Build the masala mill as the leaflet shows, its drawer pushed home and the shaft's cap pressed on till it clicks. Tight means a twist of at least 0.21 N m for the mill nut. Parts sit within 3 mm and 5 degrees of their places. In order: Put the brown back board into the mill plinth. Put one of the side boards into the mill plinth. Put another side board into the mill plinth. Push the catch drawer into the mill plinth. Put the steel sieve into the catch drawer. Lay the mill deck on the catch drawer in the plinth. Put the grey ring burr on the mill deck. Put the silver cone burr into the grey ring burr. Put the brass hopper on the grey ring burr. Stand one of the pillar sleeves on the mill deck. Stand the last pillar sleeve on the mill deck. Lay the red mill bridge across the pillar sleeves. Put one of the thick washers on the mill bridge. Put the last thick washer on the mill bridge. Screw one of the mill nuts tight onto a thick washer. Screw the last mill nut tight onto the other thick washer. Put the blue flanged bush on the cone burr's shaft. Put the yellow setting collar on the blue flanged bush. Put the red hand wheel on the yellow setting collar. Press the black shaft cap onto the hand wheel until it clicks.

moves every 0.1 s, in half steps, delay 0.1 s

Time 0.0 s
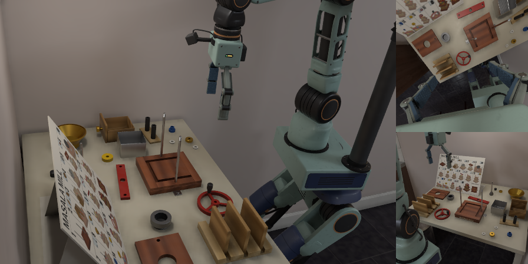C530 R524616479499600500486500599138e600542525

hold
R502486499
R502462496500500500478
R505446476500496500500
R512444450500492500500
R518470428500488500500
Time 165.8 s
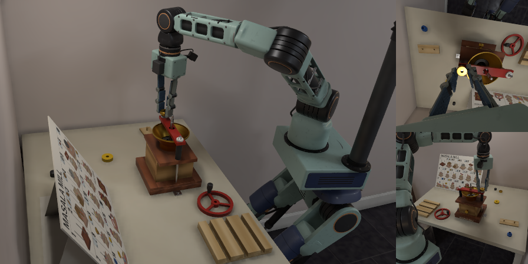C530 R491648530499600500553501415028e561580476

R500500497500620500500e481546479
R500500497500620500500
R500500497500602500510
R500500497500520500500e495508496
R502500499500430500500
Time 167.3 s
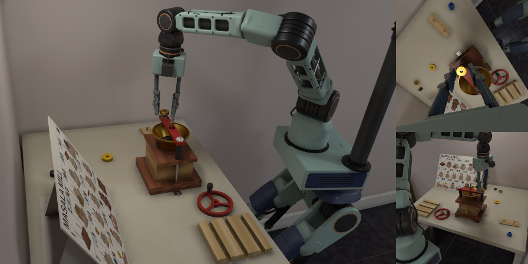C530 R491648530499600500599501516038e567566487

R500500500500382500500
R499500498500382500500e513468540
R500500500500382500500
R498500501501382502500
R498498501501382502500e511478537
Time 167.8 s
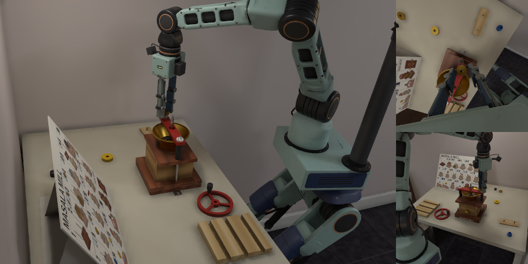C530 R490648530499600500529500596038e571557499

R500498500500382500500
R499500498500382500500
R500500500500380500500e505484534
R500500500500380500500
R499500498500382500500
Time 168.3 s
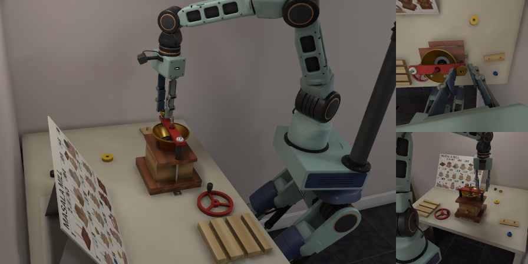C530 R490648530499600500427499568038e572553509

R500500500500382500500
R502500499500382500500e504492522
R502500499500382500500
R499500498500382500500
R500498500500382500500
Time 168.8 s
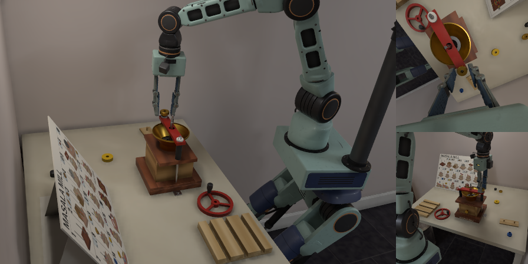C530 R490648530499600500407499463038e573551516

R502500499500390500500e504496515
R502500499500432500500
R500500500500476500500
hold
hold
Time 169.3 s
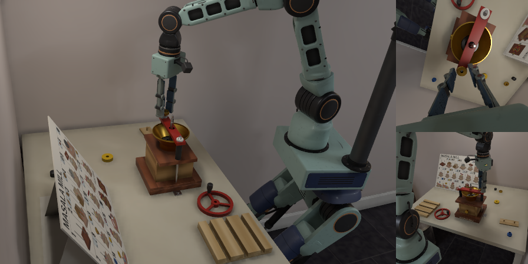C530 R490648530499600500448500415038e573550518

R500500500500552500479
R500502500500600500500
R499502498500618500500
R500502500500618500500e498506474
R500502500500618500500
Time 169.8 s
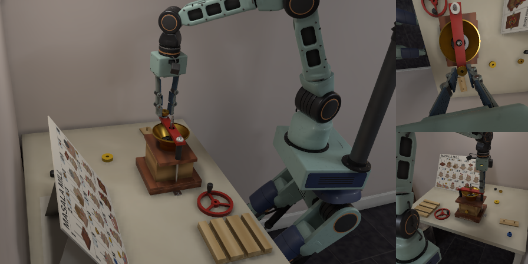C530 R490648530499600500405499469028e573551514

R498502501500618500500
R500502500500620500500e497510470
R501500502500618500500
R501500502500618500500
R501500502500618500500e494516462
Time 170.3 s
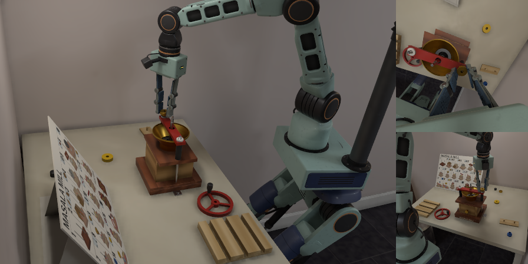C530 R490648530499600500431499572028e572553507

R501500502500618500500
R501500502500618500500
R503500500499618498500e490524457
R503500500499618498500
R503500500499620498500
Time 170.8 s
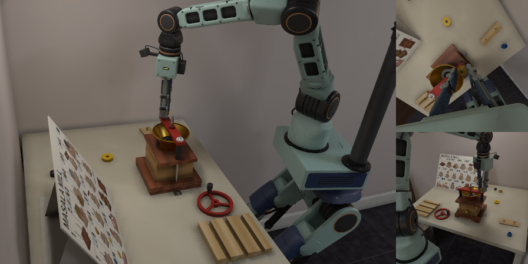C530 R490648530498600500534501594028e570559496

R503500500500620500500e487532457
R503500500500620500500
R503500498500618500500
R503500498499616498500e483540458
R503500498499618498500
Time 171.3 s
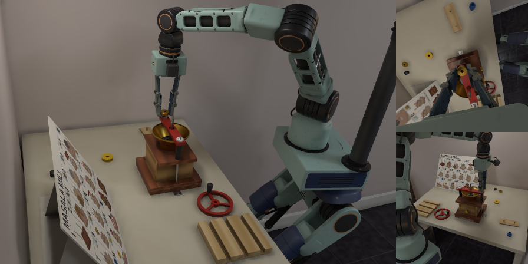C530 R490648530498600500599502510028e566568485

R503500498499620498500
R503500498500620497500e482548466
R500500497500618497500
R500500497499618498500
R500500497500620500500e481546475
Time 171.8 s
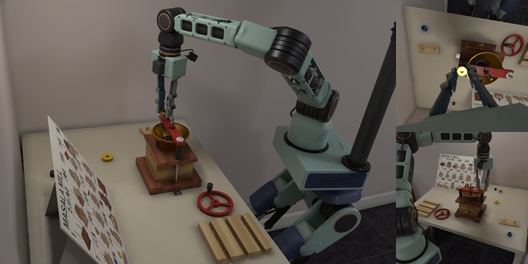C530 R491648530499600500553501415028e561580477

R500500497500620500500
R500500497500620500500e480546480
R499500498500602500510
R499500498500520500500
R502500499500432500500e507478510
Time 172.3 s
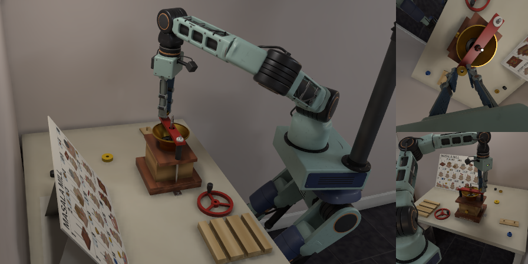C530 R490648530499600500460500408033e558588472

R501500502500388500500
R501500502500382500500
R500500500500382500500e519458521
R500498500500380500500
R500500500503382500500
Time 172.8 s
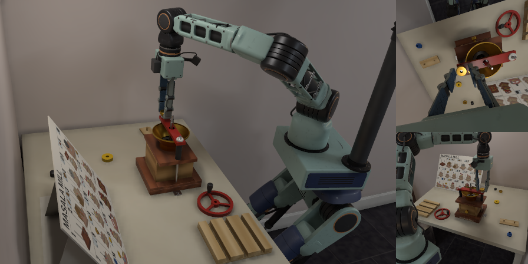C530 R491648530499600500558500418038e562577478

R501500502501382502500e518458527
R501500502500382500500
R501500502500382500500
R500498500500382500500e516464538
R500498500500382500500
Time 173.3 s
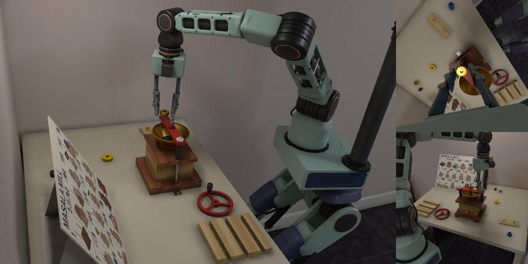C530 R491648530499600500599501516038e567566487

R498500501500382500500
R498500501500384500500e512468539
R500500500500382500500
R499500498500380500500e512474539
R498498501501384502500
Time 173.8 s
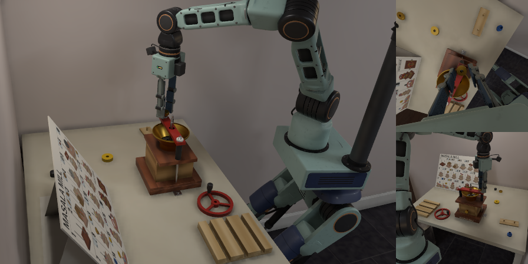C530 R490648530499600500528500596038e570557499

R500500500500382500500
R500500500500380500500e507484535
R498500501500382500500
R499500498500382500500
R500500500500382500500e505488529
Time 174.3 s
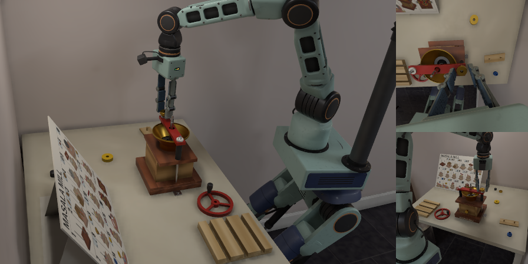C530 R490648530499600500427499568038e572553509

R502498499500382500500
R500500497500380500500
R500500500500382500500
R500500500500382500500e503494520
R500500500500382500500
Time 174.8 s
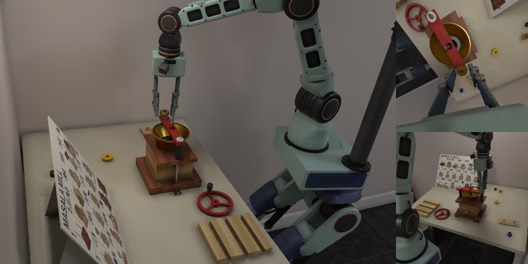C530 R490648530499600500407499464038e573551516

R502500499500390500500
R501500502500432500500
R500498500498476501500
hold
R500500500
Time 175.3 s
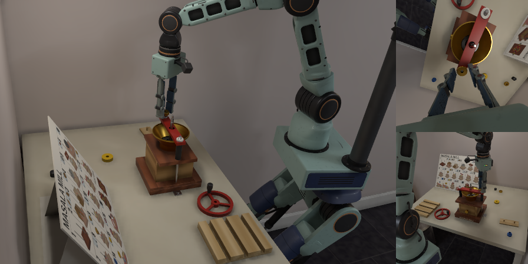C530 R490648530499600500447499415038e574550519

R500502500500510500479
R500502500500550500500
R500502500500594500500e497506477
R499500498500614500500
R500500500500620500500
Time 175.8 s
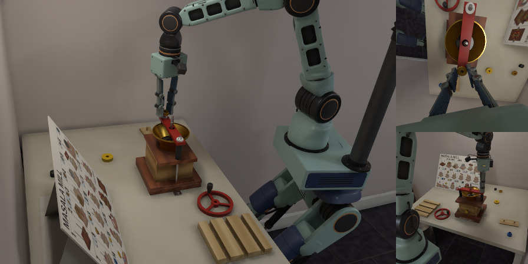C530 R490648530499600500414499449028e574551515

R498500501500618500500
R498500501500620500500e494510469
R498500501500618500500
R501500502499618498500
R501500502499618498500e495514466
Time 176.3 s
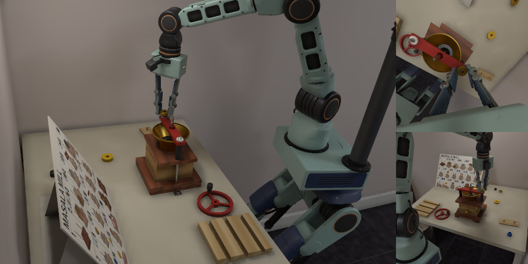C530 R490648530498600500416499555027e573553509

R501500502499620498500
R501500502502620499500
R501500502500618500500e491520459
R503500500500618500500
R503500500499616498500
